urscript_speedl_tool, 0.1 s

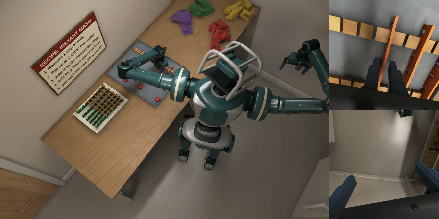R 672 1218 769, 0 100 0, -96 0 27, 110. L -79 1536 992, 0 100 0, 80 0 -59, 17. Base. Camera 2379, -3 91 40, 100 3 0

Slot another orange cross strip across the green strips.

speedl(in_tool([0.000, 0.000, 0.000, 0.00, 0.00, 0.00]), a=5) # right
rq_move(0) # right
speedl(in_tool([-0.001, -0.001, 0.023, 0.00, 0.00, 0.00]), a=5) # left
rq_move(216) # left
set_base([0.000, 0.000, 0.00])
